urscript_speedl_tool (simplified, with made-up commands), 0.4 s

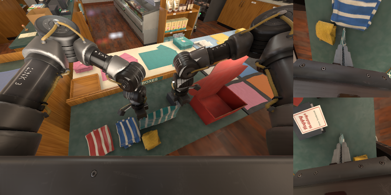R 199 516 316, 18 98 -3, 34 -9 -94, 3. L -32 515 233, 7 100 -7, -34 9 94, 3. Base. Head 0 54. Camera 1505, 0 81 58, 100 0 0

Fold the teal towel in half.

right: speedl(in_tool([-0.013, -0.111, 0.089, -0.10, 0.02, -0.01]), a=5)
right: rq_move(245)
left: speedl(in_tool([0.002, 0.111, 0.090, 0.11, 0.00, 0.00]), a=5)
left: rq_move(245)
set_base([0.000, 0.000, 0.000])
set_head([0.00, 0.00])
